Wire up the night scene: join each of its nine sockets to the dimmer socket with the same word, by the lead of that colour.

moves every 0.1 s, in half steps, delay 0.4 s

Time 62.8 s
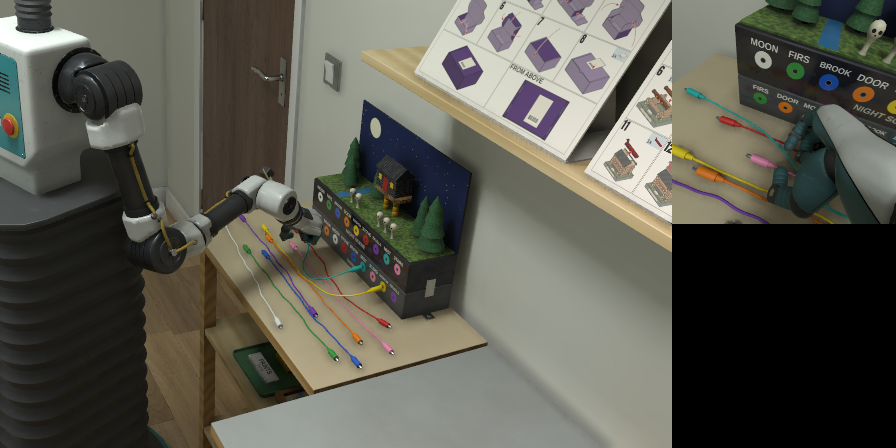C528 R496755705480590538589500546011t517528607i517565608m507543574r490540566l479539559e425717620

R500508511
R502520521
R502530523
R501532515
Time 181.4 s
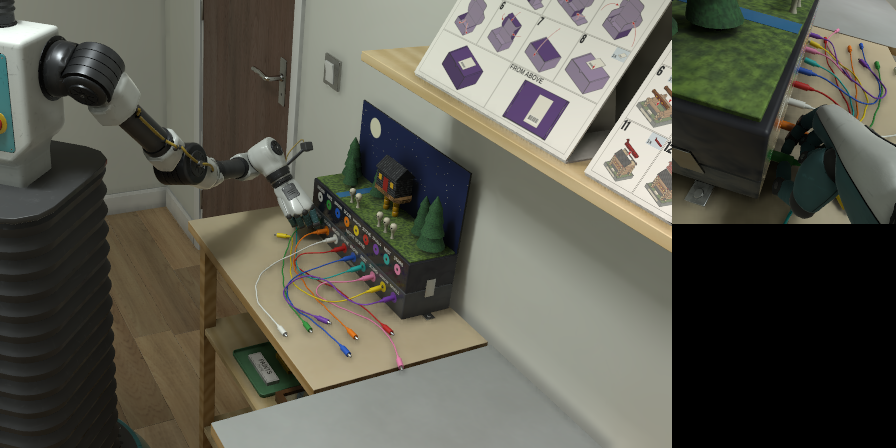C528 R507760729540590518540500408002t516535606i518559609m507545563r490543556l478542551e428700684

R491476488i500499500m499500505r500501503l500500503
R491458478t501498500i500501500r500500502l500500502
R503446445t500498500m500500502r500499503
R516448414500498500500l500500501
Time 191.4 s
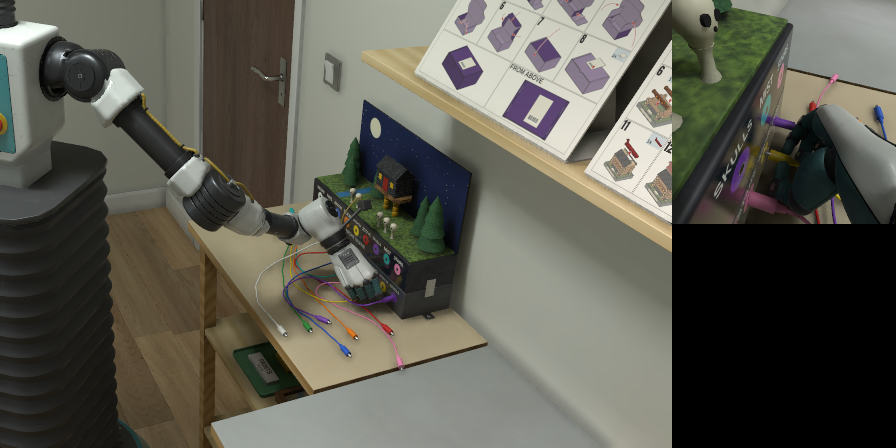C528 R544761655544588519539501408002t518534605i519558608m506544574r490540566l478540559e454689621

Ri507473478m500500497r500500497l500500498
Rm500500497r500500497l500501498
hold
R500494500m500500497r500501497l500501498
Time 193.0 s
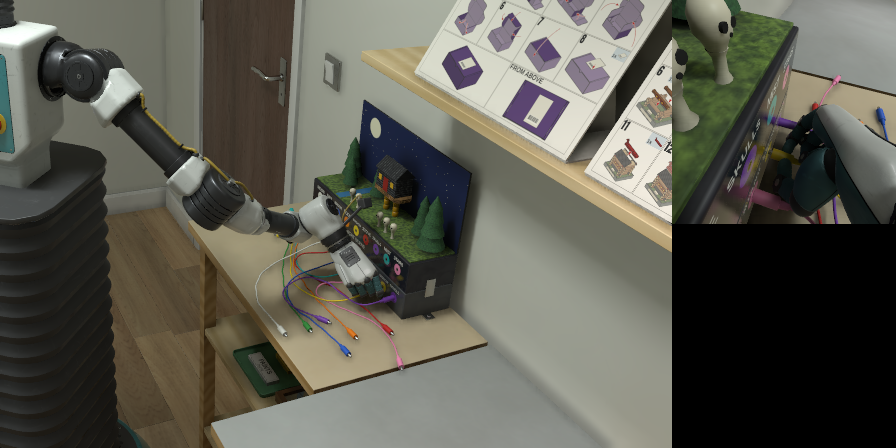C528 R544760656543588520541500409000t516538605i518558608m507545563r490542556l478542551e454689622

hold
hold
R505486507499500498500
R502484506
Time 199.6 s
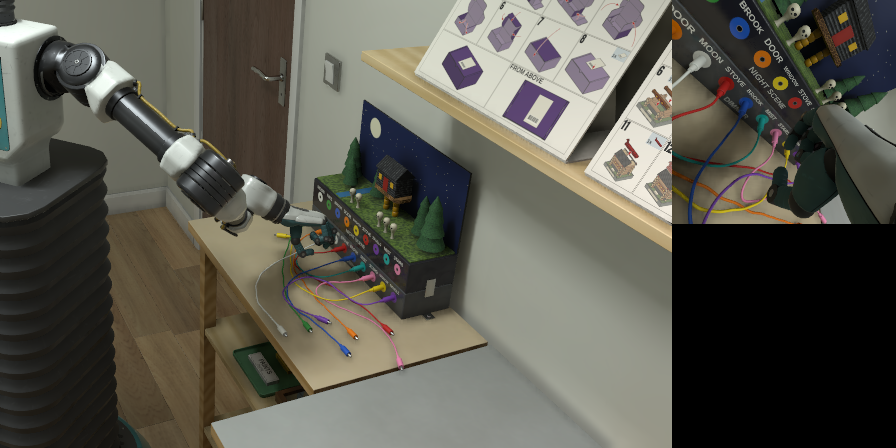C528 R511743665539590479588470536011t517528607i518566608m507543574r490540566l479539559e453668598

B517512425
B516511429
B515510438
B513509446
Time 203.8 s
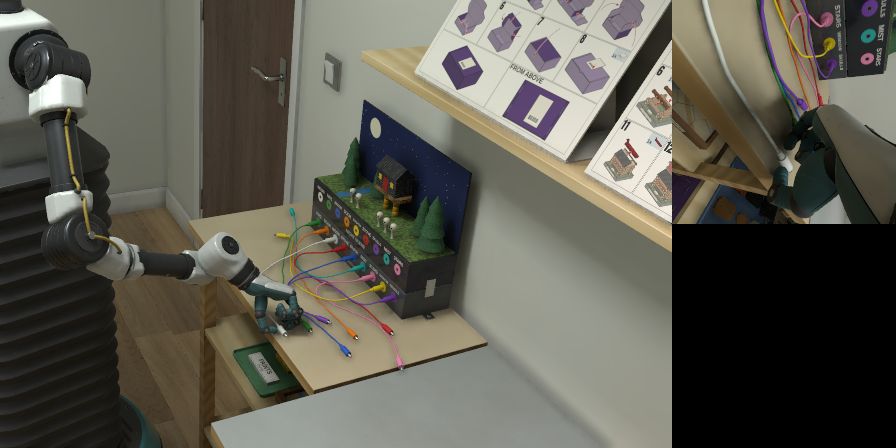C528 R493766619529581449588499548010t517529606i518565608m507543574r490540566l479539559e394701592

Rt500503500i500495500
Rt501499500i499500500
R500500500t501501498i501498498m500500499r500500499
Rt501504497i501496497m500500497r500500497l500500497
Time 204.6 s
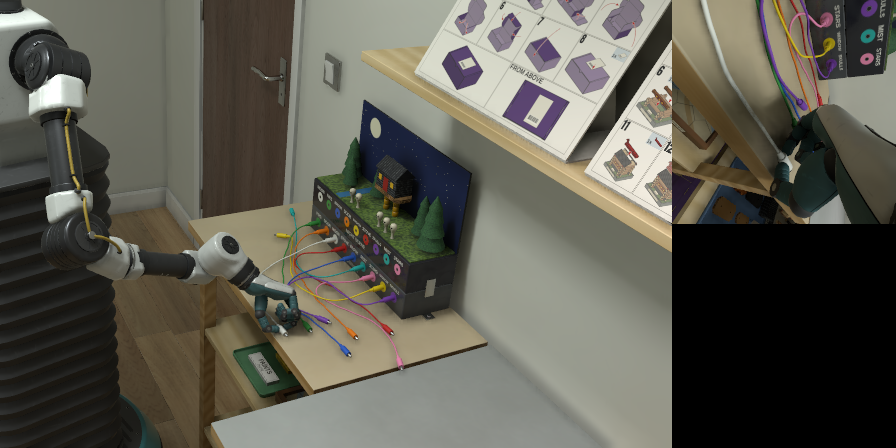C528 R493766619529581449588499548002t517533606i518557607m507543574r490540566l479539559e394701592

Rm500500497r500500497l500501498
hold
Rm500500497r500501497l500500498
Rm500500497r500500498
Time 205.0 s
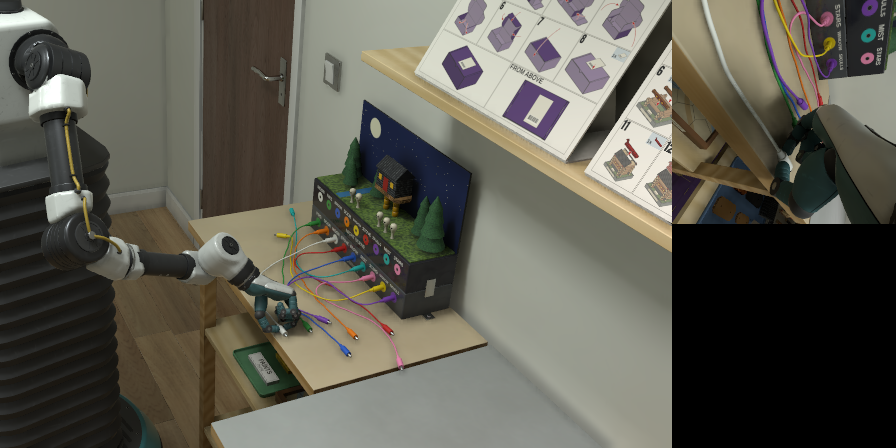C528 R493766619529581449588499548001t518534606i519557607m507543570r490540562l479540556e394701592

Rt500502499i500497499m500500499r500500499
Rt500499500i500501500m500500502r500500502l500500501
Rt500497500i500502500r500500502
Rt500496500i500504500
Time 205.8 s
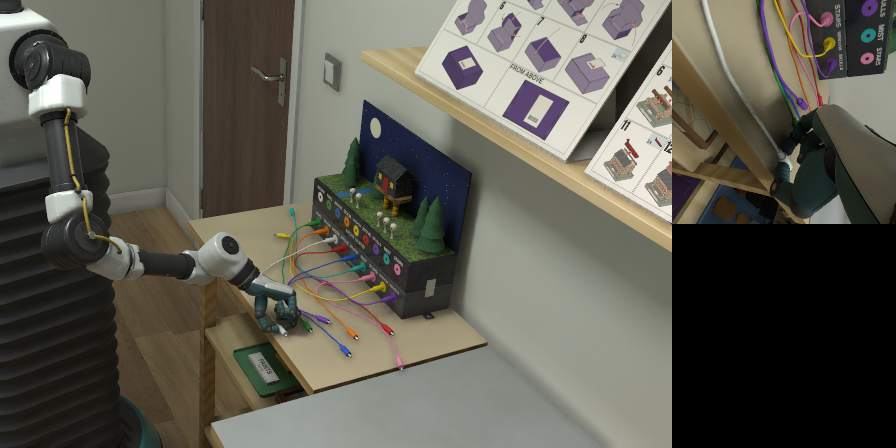C528 R493766619529581449588499548002t517533606i519558607m507543566r491540559l478541553e394700592

Rt500504500i500497501m499500507r499500507l500498506
hold
Rt501505500i500496501
R498502501i500496500
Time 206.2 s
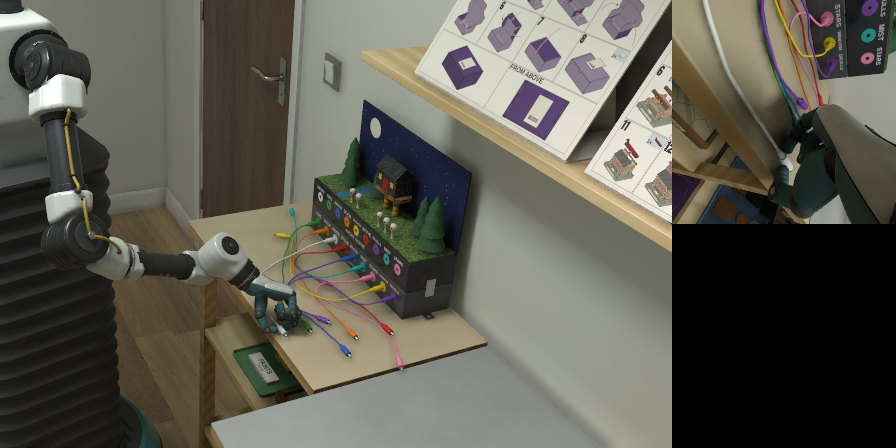C528 R493766619529581449588499548006t517530606i519560607m507543567r491540560l478541554e394701592

Rt500499500i500499500
Rt501501499i501498499r500500499l501501499
Rt501504497i501496497m500500497r500500497l501501497
Rt501505497i501495497
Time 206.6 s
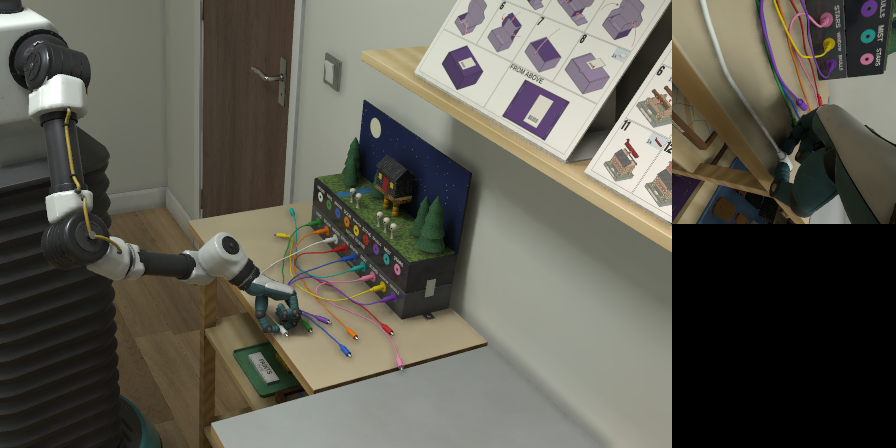C528 R494766619529581449587499548002t517534606i519558607m506543573r490540566l478539559e394701593

Rt501505498i501494498m501500497r500500497l501500497
Rm501500497r500500497
Rm500500497l501500498
Rt500506498m500500497r500500497l500500498
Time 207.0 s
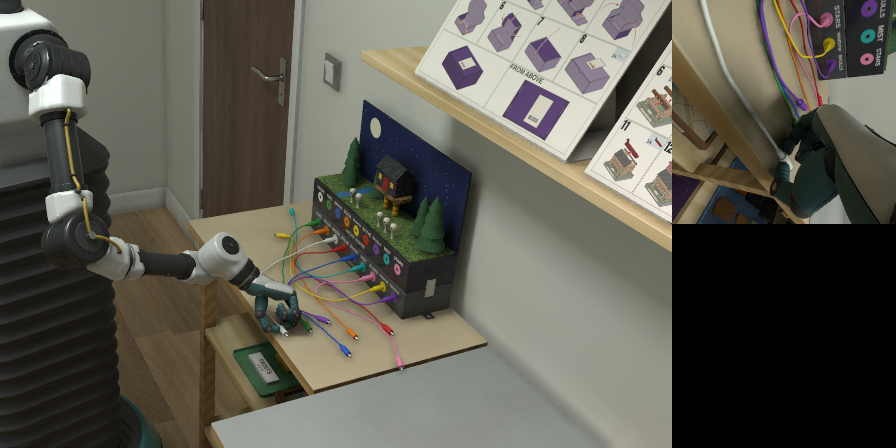C528 R493766619529581449588499548001t517534606i519558607m506543573r490540565l479539558e394701593

hold
R500496500m500500497r500501497l500500498
R502476506
R507448512498502501500m500500497r500501498l500501498
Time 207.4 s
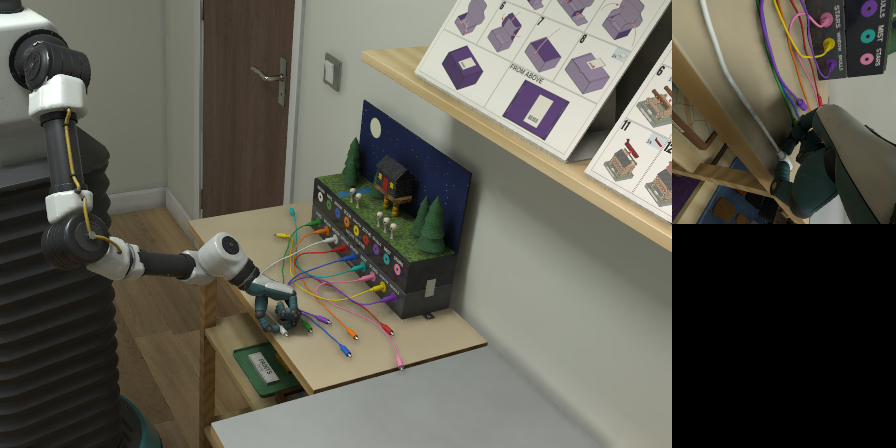C528 R493766619529581449588499548001t518534606i519557607m507543568r490540561l479540555e394701593

R508412531t501503498i500496498m500501498r500501498
R504392550500498500500t501502499i500497499m500501500r500502499l500501499
R490396579500492500500r500501501l500501501
R474418600498482501500t500503498i500497498
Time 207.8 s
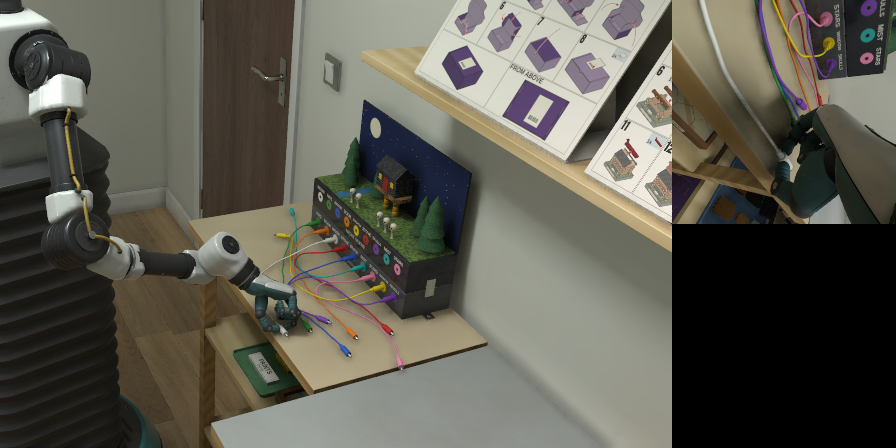C528 R493765619529581449588500548001t517535606i519557608m506543565r490540558l479540553e394700592

R460446618501468502500t500502499i500497499m500500502l501500501
R454462625501452502500r500500501l501499501
R451470624500442500500
R453472623500436500500t501503499i501496498
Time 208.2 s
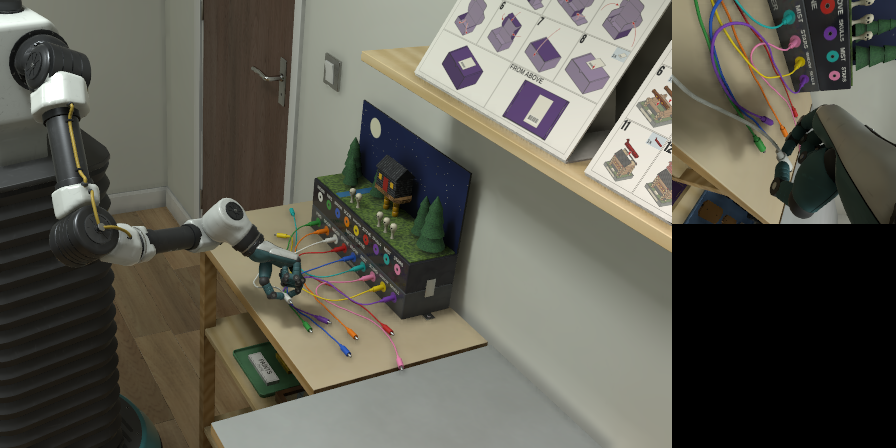C528 R494747628530581449587499550001t518534606i519557608m506544564r490542557l478541552e400695588

R453474623500432500500t501504498i501496497m500500499r500500499l500501499
R457476622500430500500i501495497m500500498r500501498
R468478622501428502500t500505497l500501498
R484480624501428502500t500506497i501494497m500501498r499501498
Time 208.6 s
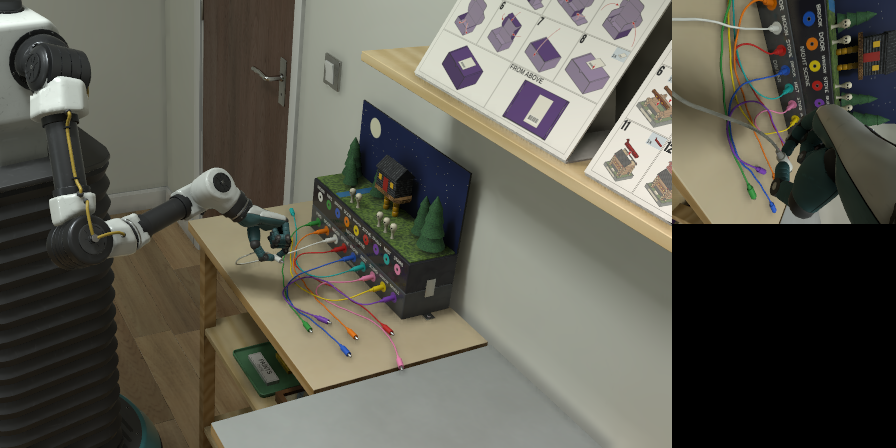C528 R487738652542581459569500572001t517534606i518557608m506544566r490542559l479540553e393705599

R508484626503428501500
R527490627503430501500
R549494622501434502500
R563498619501438502500
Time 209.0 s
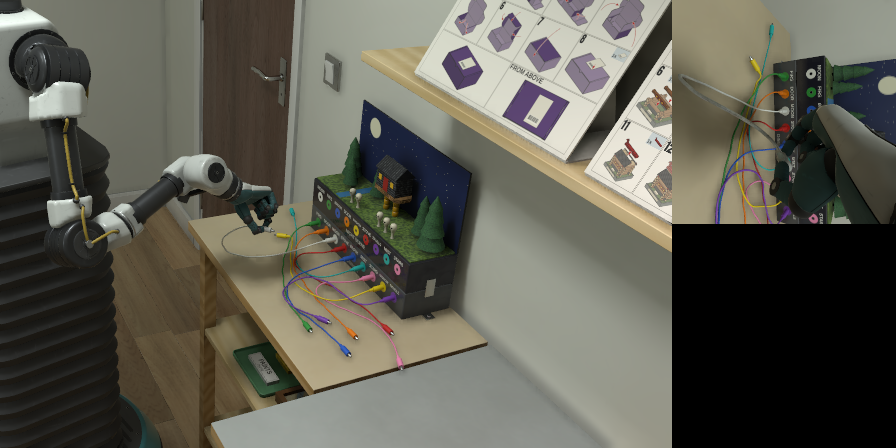C528 R479734676556581482529501596001t518534606i519557608m506544564r490543557l478541552e389713612

R571502616501446502500
R572510607501458502500
R564524587501476502500
R551534560500490500500
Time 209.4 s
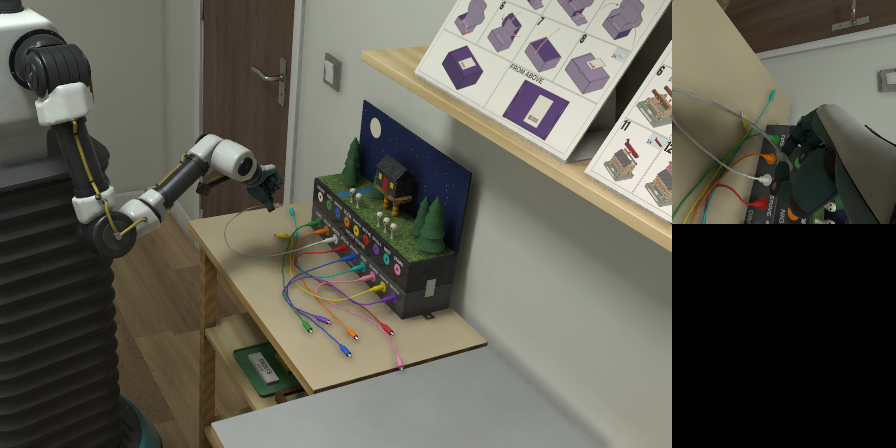C528 R484731702558581509483501599002t518534606i518557608m506545563r489543556l478542551e402715629

R536536531
R523528515
hold
R503504501t500504498i501496497
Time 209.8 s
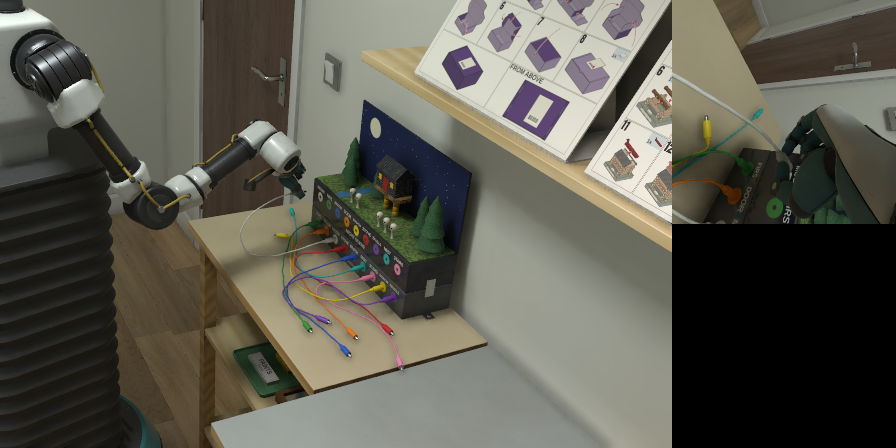C528 R498734723552582526455500589002t518534606i518557608m506545563r489543556l478542551e419708652

Rt500502499i501497498m500499501r500500501l500500501
Rm500499502r500499502
Rm500499503l501499502
Rr500499502
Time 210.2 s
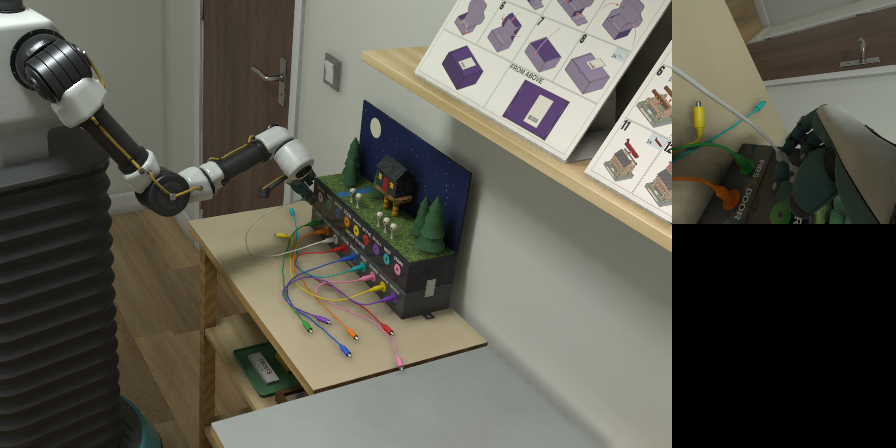C528 R503740728552582527454500589002t518534606i518557608m506545563r489543556l478542551e422704658

R496496500
R495496498
hold
hold
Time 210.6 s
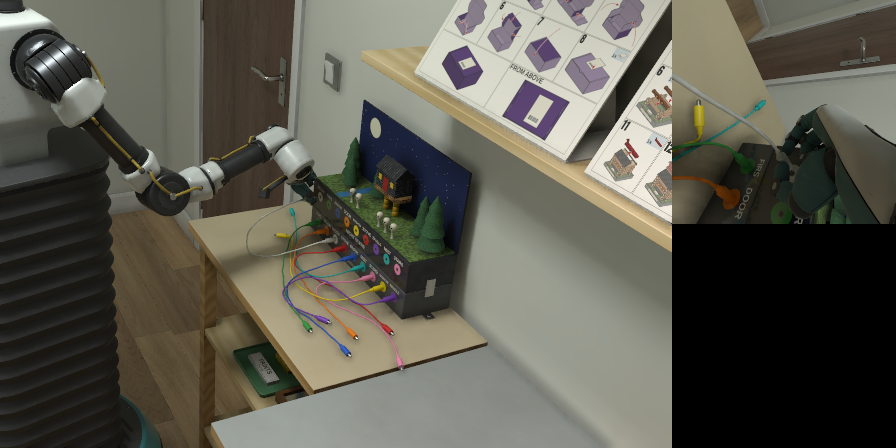C528 R504740728552581526454500589001t517534606i519557608m506544565r490542558l478541553e422704658

R497496499
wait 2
R499496503t500506497i501494496m500500501l500500501
R502494506499498503500t501511495i502489494
R505494509t501514493i502487492m500500499r500501499l500500499
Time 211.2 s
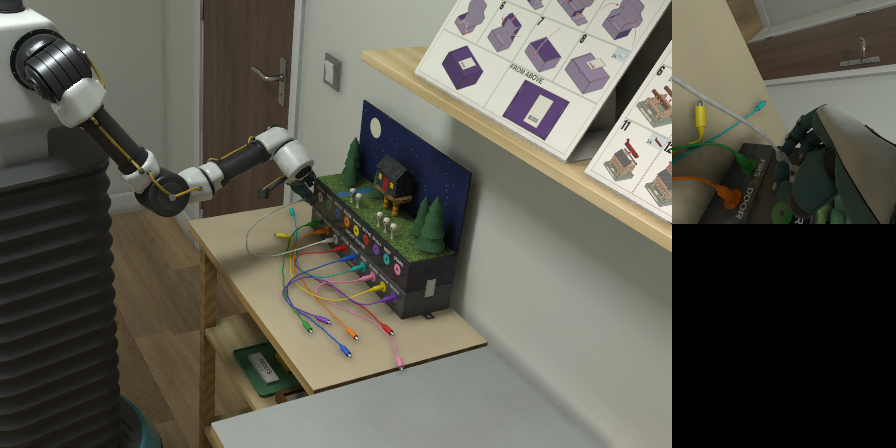C528 R503740727552581526454500589001t517534606i519557608m506544566r490541559l478541553e422705657

R505496507m500501497r500501498l500501498
R507498506t502515492i500486491
R509494507m500501498r500501498l500501498
R508494505
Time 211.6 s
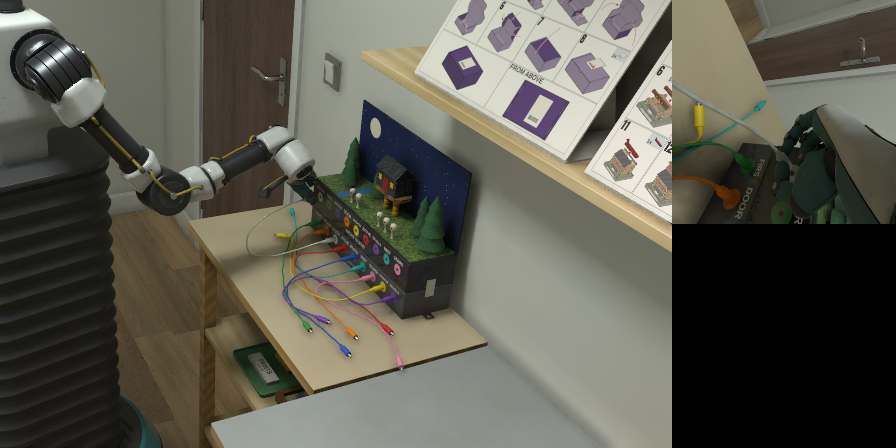C528 R504740728551582526454500589001t517535606i521556608m506544567r490541559l478541554e423704658

Rm500500499
R501496502500500500500t503516491i502484489r500500499
Rt503519489i502482487
Rt504522486i504479484
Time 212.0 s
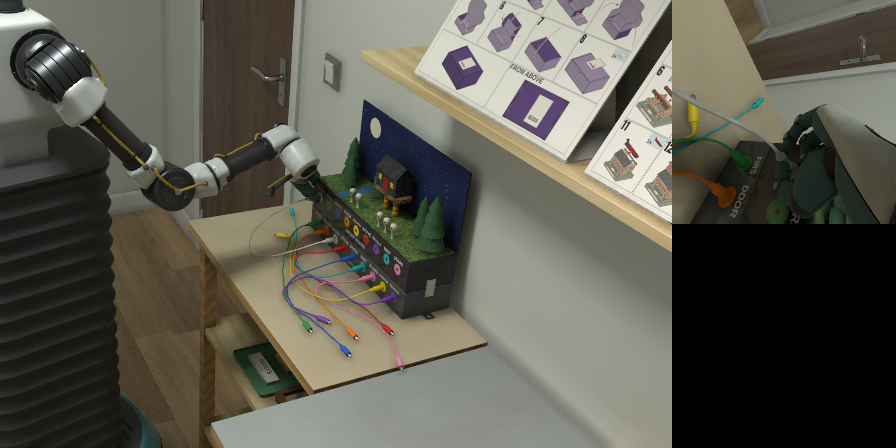C528 R506740729550582526453500589001t517535606i520557608m506545564r490543557l478542551e425702660

Rt504526482i505476481
R501496502500502500500t505529479i506474478
R501496504501506497500t506530477i507473476
R504496505501506497500
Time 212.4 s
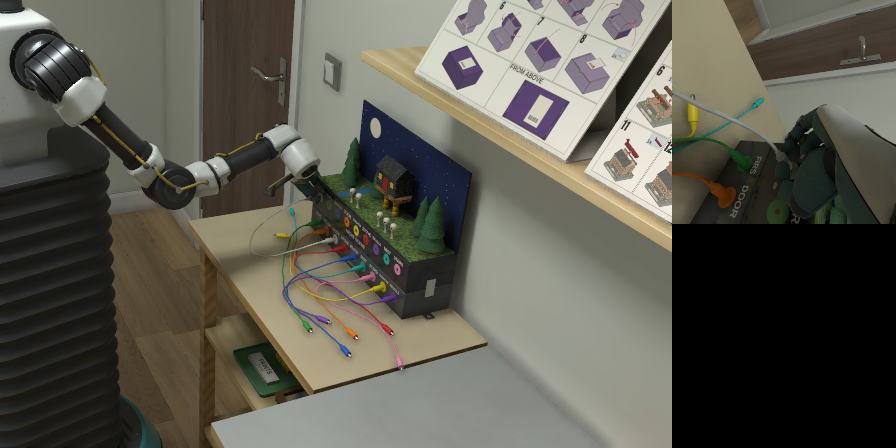C528 R506740729550583526453500588001t517535607i519557608m506545563r490543556l478542551e425702660

R506496504
R508496503
R510496503
R510496503
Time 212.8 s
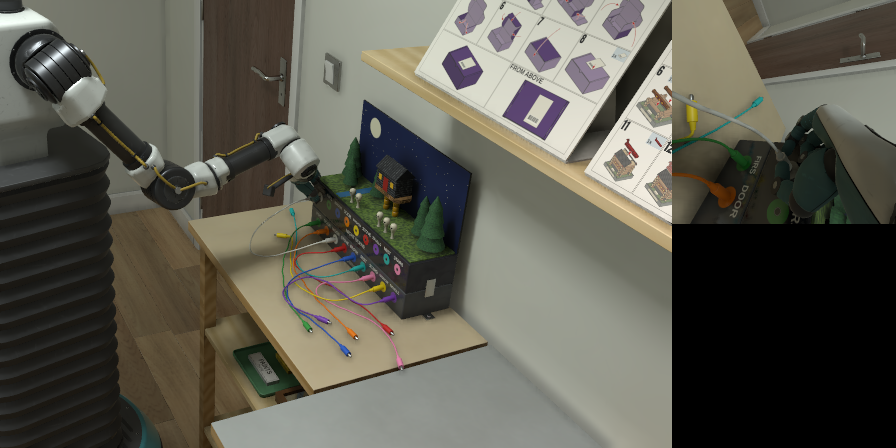C528 R506740729551582526455500589001t518535607i519557608m506545563r490543556l478542551e425702661

R509496501t503530475i507474479
R508496499
hold
Rt500528476i507473477
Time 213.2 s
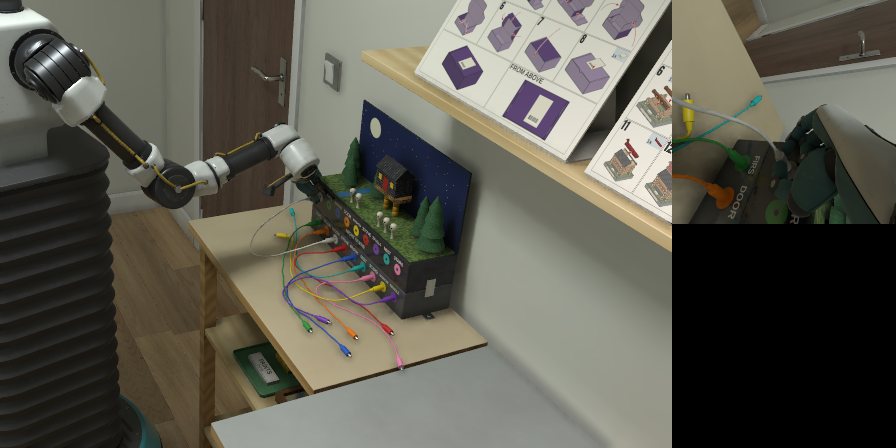C528 R507740730551582526456500590001t521535608i519557607m506545563r490543556l478542551e425702661

hold
hold
R502496499
R499496503500500500500t499522484i505477485
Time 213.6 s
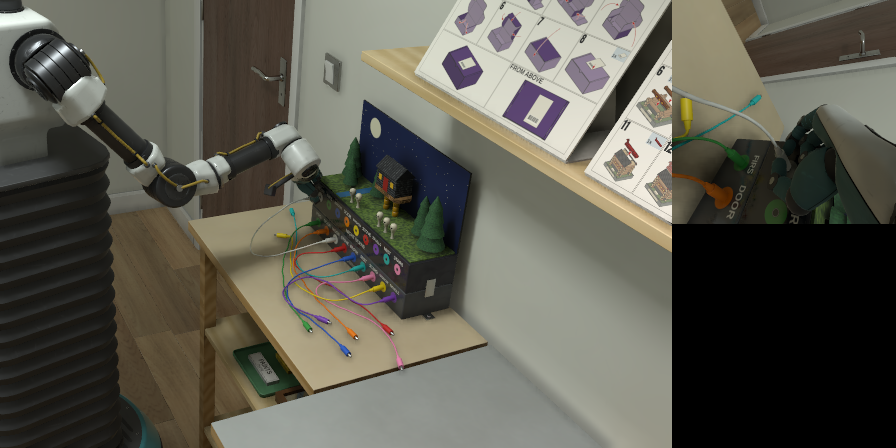C528 R507740730551582526456500590000t522537607i518557607m506545563r490543556l478542551e426701662

Rt499508495i502491496
Rt500499500i500501500
Rt500497500i499503500
R498496501t500495500i499506500
Rt498491501i499509500m500499505r500498505l501498504
Rt496494500i499505500m500499506l500499503
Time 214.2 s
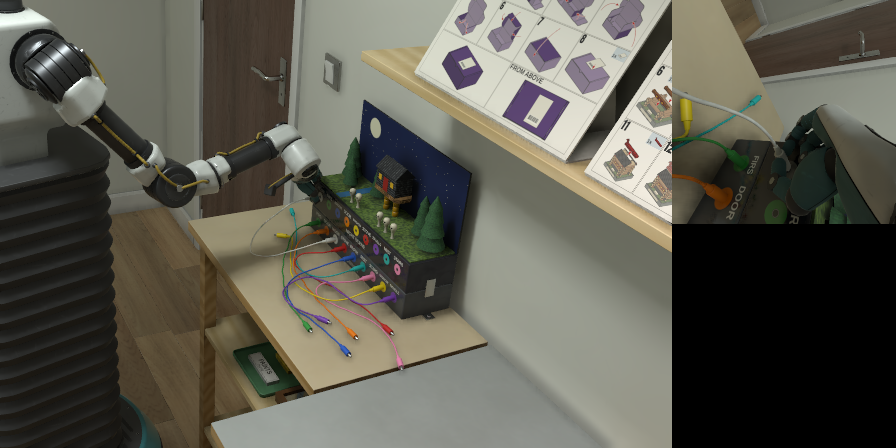C528 R507740731551582526455499589000t522536607i519557608m506545563r490543556l478542551e426701662

Rt496498499m500500506r500500507l501498505
R497494499m500500506r500499508l500500503
R490476495m500499505r500499509l500500503
R482456488503504501500r500500507l500500502
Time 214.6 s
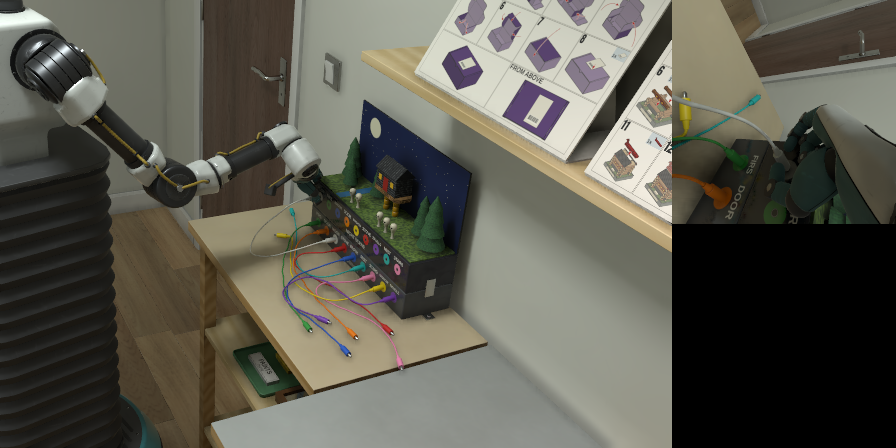C528 R507740731551582526455499590011t521529608i518565608m507544566r490541558l478540553e426701662

R476446477512520504500m500500502r500500501
R475450469523540508500l501500501
R478462466528554513500r500500498l501500501
R483470466533560513500r500500498
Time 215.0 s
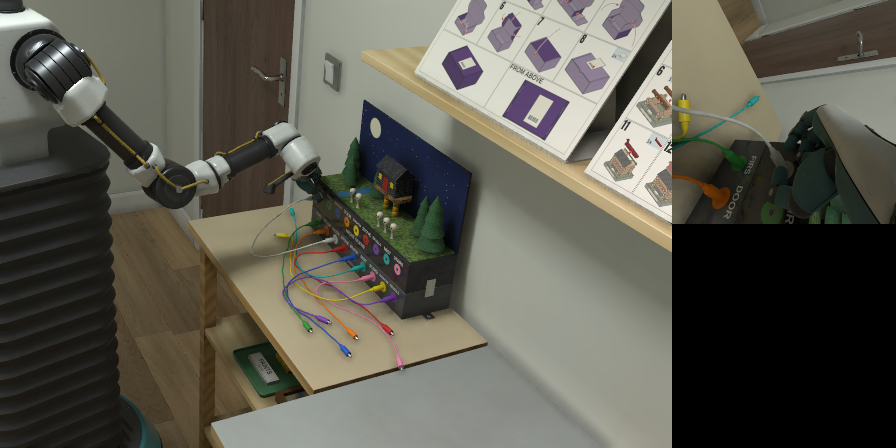C528 R506737730551582526456499590011t518528607i517566608m507543573r490540568l478540557e425701661

R485480467535562512500r500500498
R487484466535560512500t499500500l500499501
R486488465533560513500
R488488464533560513500
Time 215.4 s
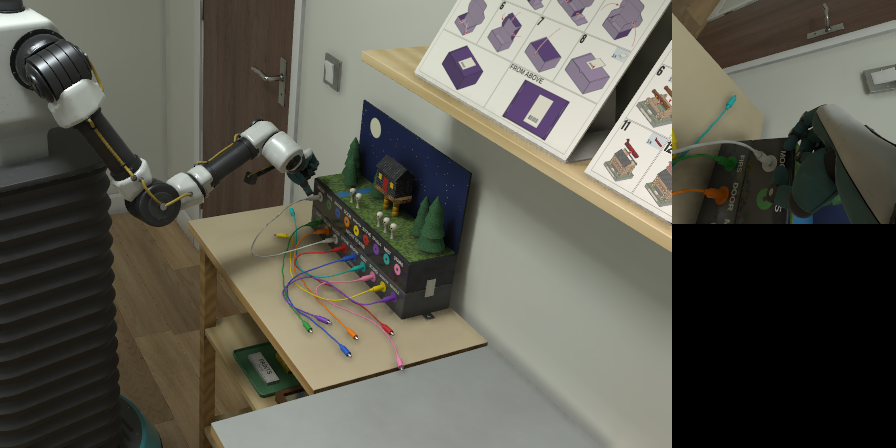C528 R502729724553582524482483597011t518529606i517566608m507544574r490540568l479540559e418708652

R487488466528552511500
R488488470523544508500
R491492476516530507500
R494494483512520504500
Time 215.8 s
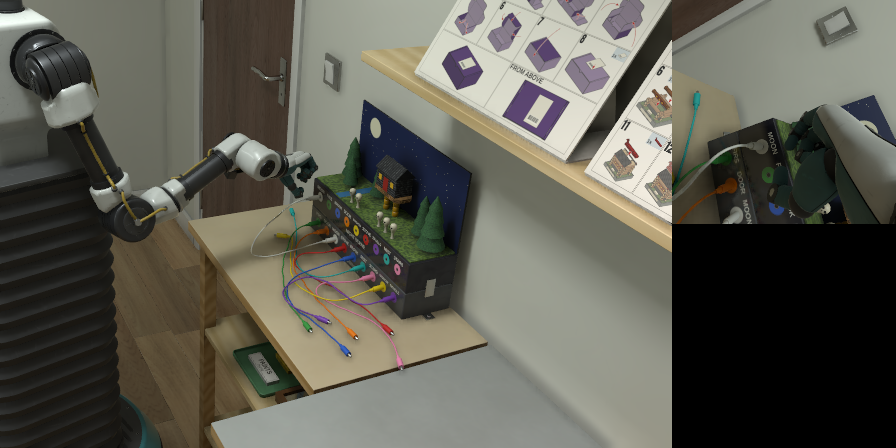C528 R500726717555581520524461589011t517529606i517566608m507544574r490540566l479539560e406714645

R496496491507512502500
hold
hold
hold
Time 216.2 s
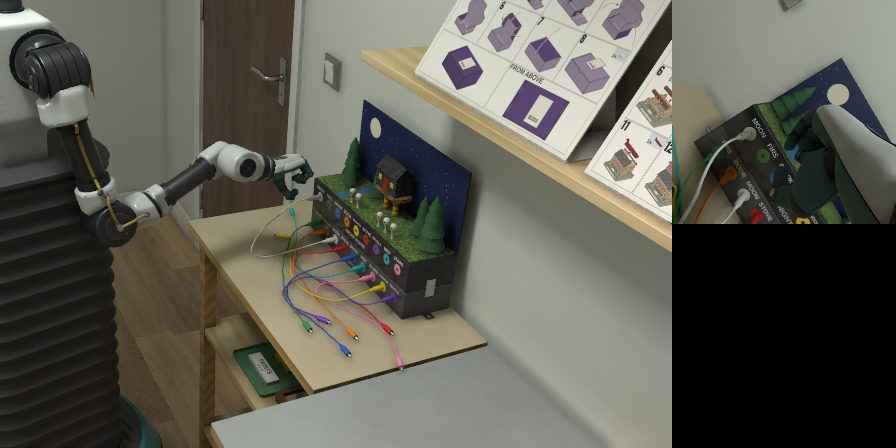C528 R498725711555582518548451573011t517529606i517566608m507544574r490540566l479539560e396717644

hold
hold
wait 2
R498498501
hold
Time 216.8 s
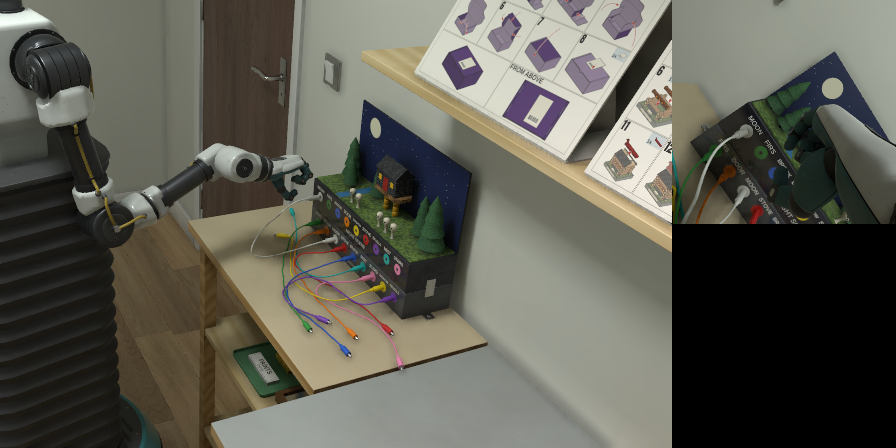C528 R498725710555581518551450570011t517529606i517566608m507544574r490540566l479539560e395718644

hold
B500500505
B500501519
B501502537
B501503550
B501504555
B501504552
B501502540
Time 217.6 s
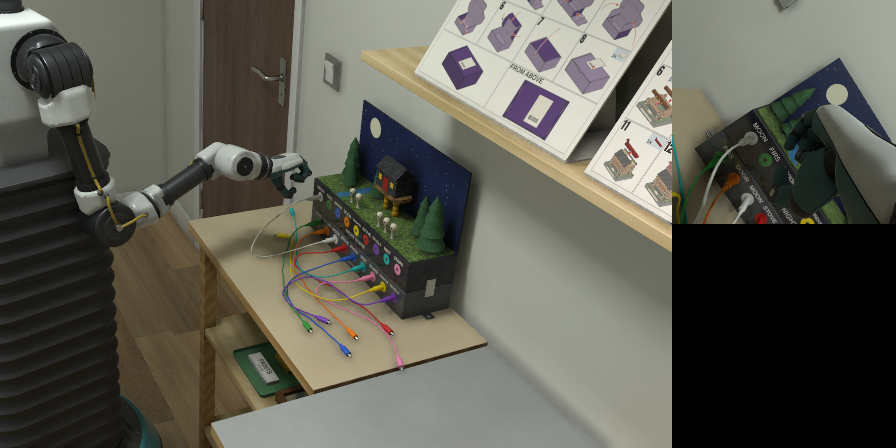C528 R497725716555581520549450572011t517529606i517566608m507544574r490540566l479539560e396718645

B501501522
hold
hold
hold
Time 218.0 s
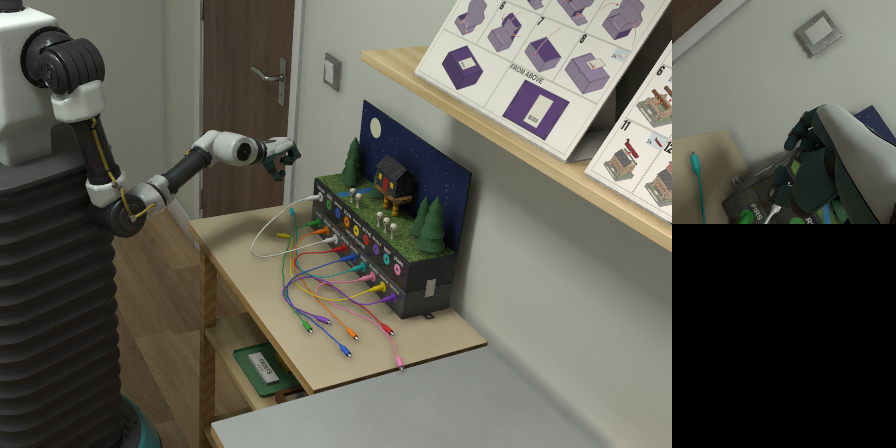C528 R488725740551581528537450578011t517529606i517566608m507544574r490540566l479539560e399718655

hold
hold
hold
hold
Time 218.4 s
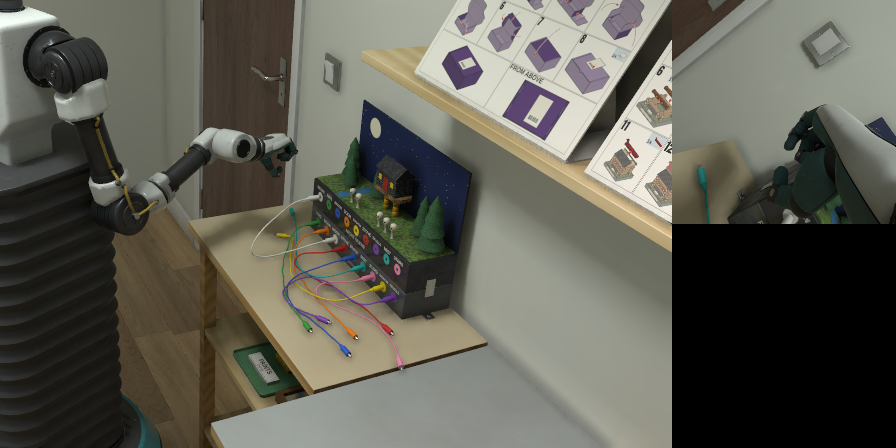C528 R487725743550581529535450579011t517529606i517566608m507544574r490540566l479539560e400718657

R510500492503506501500
R519504482506514504500
R524508478515532511500
R521506481524548517500
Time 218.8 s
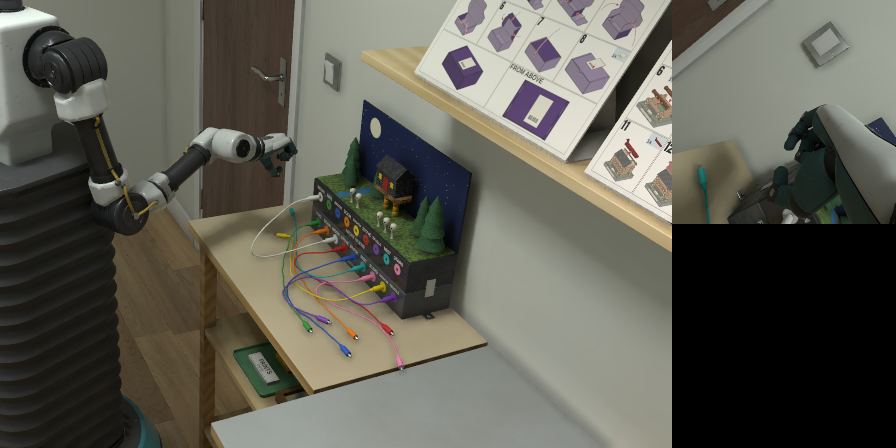C528 R487725743550581529535450579011t517529606i517566608m507544574r490540566l479539560e400718657

R514504486529558519500
R513502489531560518500
R511502489529560519500
R512504487529562519500
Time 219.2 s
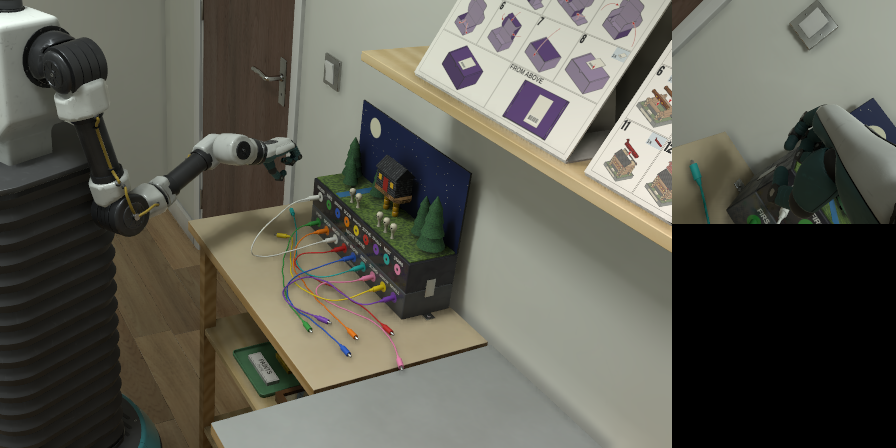C528 R490727740550582527549447570011t517529606i517566608m507544574r490540566l479539560e400718656

R510502487529562521500
R511504489531562520500
R511502489531562518500
R511504489529562519500
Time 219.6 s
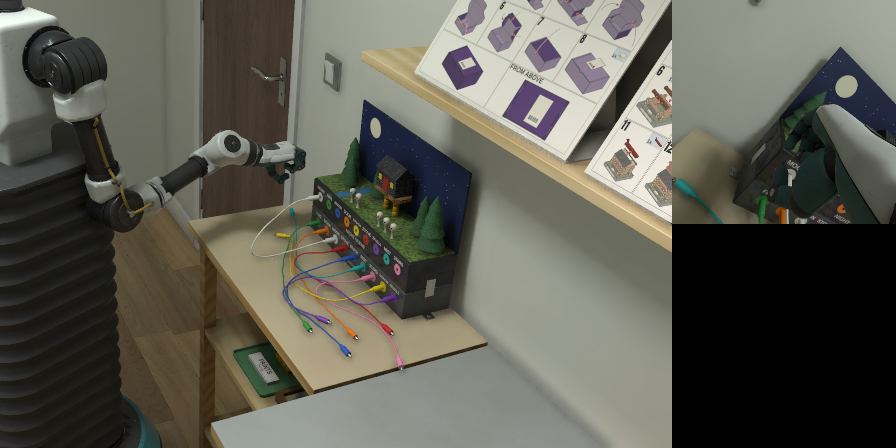C528 R493728737549584524577445533011t517529606i517566608m507544574r490540566l479539560e396718661

R509502490529560521500
R509502490529560521500
R510502487529560521500
R510504487529560521500
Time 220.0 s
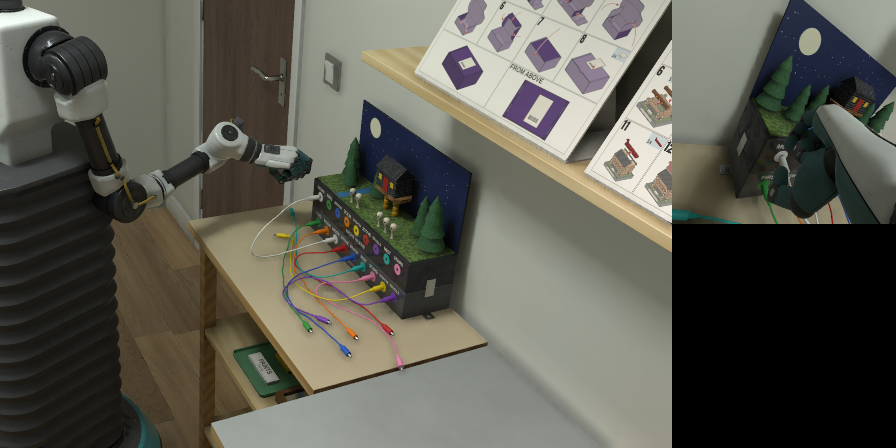C528 R496729734548585521588454487011t517529606i517566608m507544574r490540566l479539560e396717670

R510504487529560521500
R512504487527560520500
R512504487524552517500
R509504486518542514500
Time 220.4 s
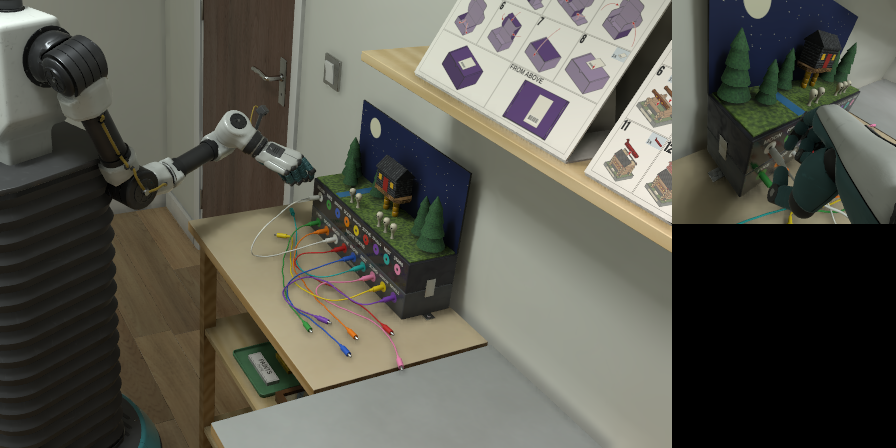C528 R498731732544588520579473444011t517529606i517566608m507544574r490540566l479539560e401713680

R509506484513526510500
R509508484506512504500
R506506487503504501500
hold
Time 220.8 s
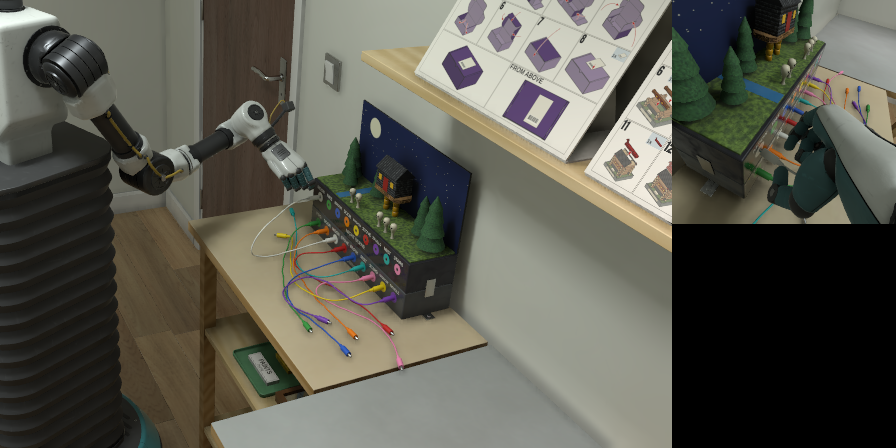C528 R500732730541589520554495416011t517529606i517566608m507544574r490540566l479539560e409707687

hold
hold
hold
hold
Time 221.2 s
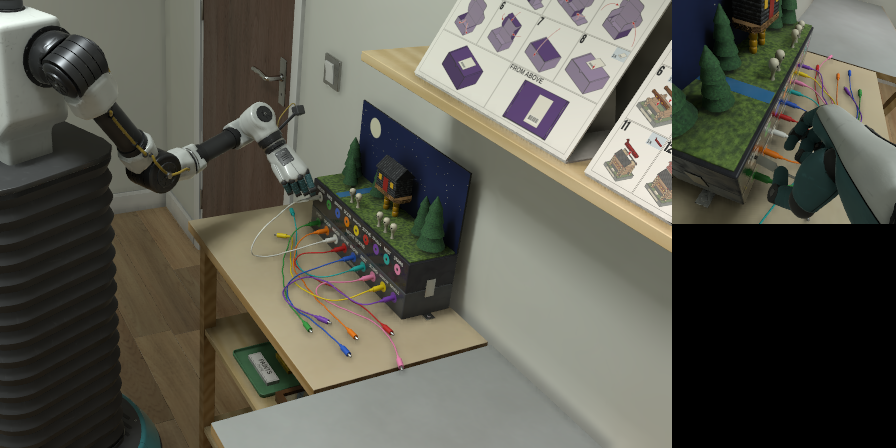C528 R502734727539590521546500411011t517529606i517566608m507544574r490540566l479539560e412706687

hold
R496496500
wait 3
R509516507501512497500
R520534514501520497500
R518538514501518497500
R509528507
R500514500
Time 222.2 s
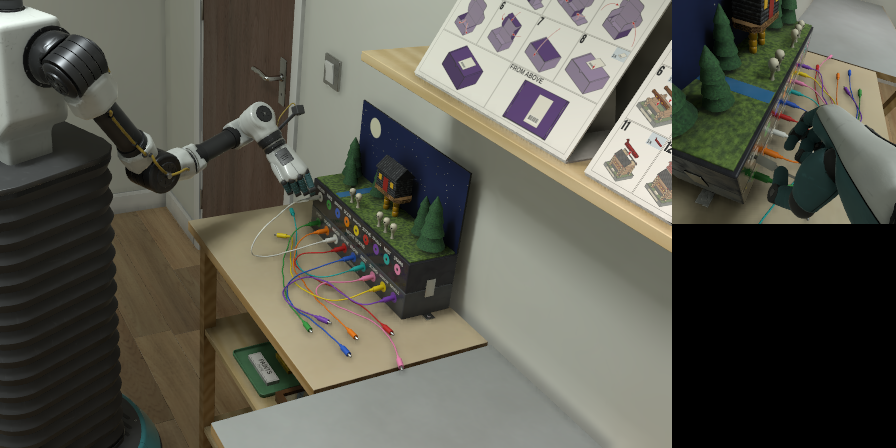C528 R502734727539590521546500411011t517529606i517566608m507544574r490540566l479539560e412706687

hold
hold
Rt501505500i501495500
hold
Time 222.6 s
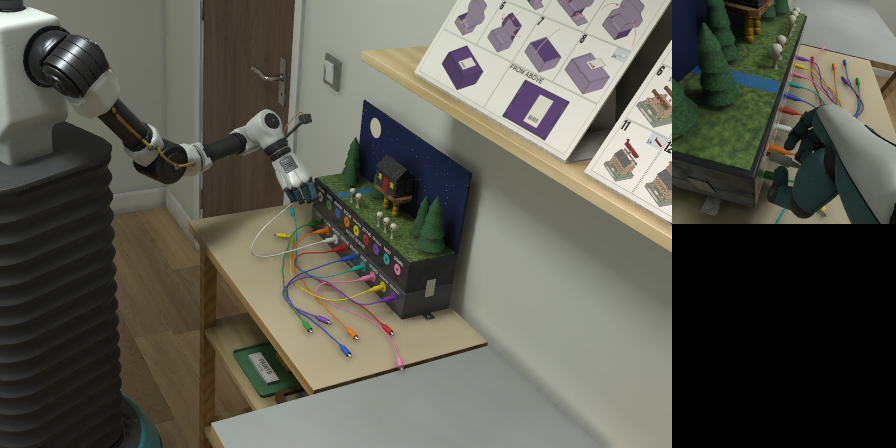C528 R506741729543589517537500407011t517529606i517566608m507544574r490540566l479539560e416702692

Rt500504500i500495500
Ri501495500
Rt500501500i501495500
Rt500502500i501495500
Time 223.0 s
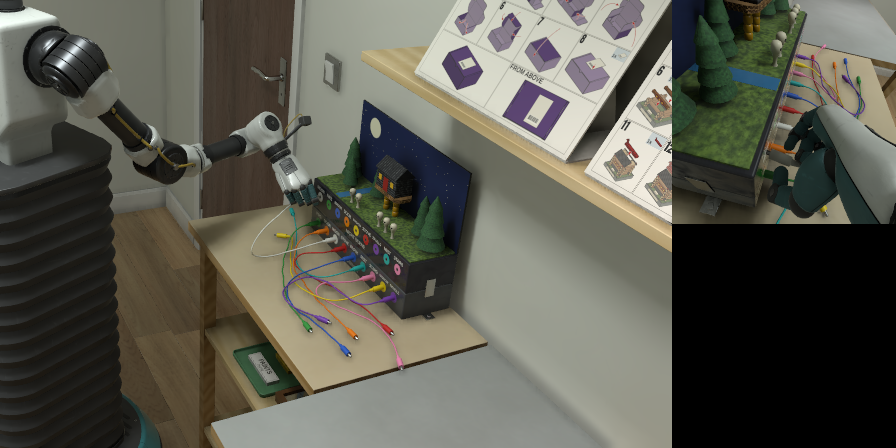C528 R506742729543589517537500407009t517530607i518564608m507544574r490540566l479539560e415702691

Rt500503497i500495497r500500499
Rt502515490i503485489m500500497r500500497l500501498
Rt504525482i506477481l501500497
Rt504527481i506476480m500500497r500500497l501501497
